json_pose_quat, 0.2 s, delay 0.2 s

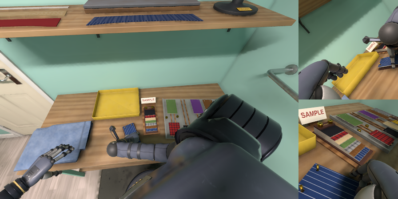R 396 -153 19, 38 -13 -92, -31 -95 1, 66, tips 16 -9 124, 16 101 125, 6 44 70, -10 41 61, -22 40 55. L 451 177 190, 18 -46 -87, -30 81 -50, 96, tips 15 12 123, 21 -106 124, 4 -106 125, -13 -107 122, -28 -104 102. Base. Head -42 52. Camera 106 -50 796, 46 -41 -79, -67 -74 0
{"right": {"position": [0.396, -0.153, 0.019], "rotation": [0.035, 0.967, -0.153, 0.201], "gripper": 0.066, "thumb": [0.016, -0.009, 0.124], "index": [0.016, 0.101, 0.125], "middle": [0.006, 0.044, 0.070], "ring": [-0.010, 0.041, 0.061], "little": [-0.022, 0.040, 0.055]}, "left": {"position": [0.451, 0.177, 0.190], "rotation": [0.048, -0.173, 0.951, -0.252], "gripper": 0.096, "thumb": [0.015, 0.012, 0.123], "index": [0.021, -0.106, 0.124], "middle": [0.004, -0.106, 0.125], "ring": [-0.013, -0.107, 0.122], "little": [-0.028, -0.104, 0.102]}, "base": [0.000, 0.000, 0.000], "head": [-0.735, 0.906]}

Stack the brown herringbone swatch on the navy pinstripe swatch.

{"right": {"position": [0.393, -0.159, 0.049], "rotation": [0.036, 0.966, -0.157, 0.201], "gripper": 0.060, "thumb": [0.016, -0.002, 0.126], "index": [0.016, 0.096, 0.126], "middle": [0.006, 0.044, 0.074], "ring": [-0.009, 0.041, 0.066], "little": [-0.021, 0.039, 0.060]}, "left": {"position": [0.451, 0.176, 0.190], "ring": [-0.012, -0.106, 0.122]}}
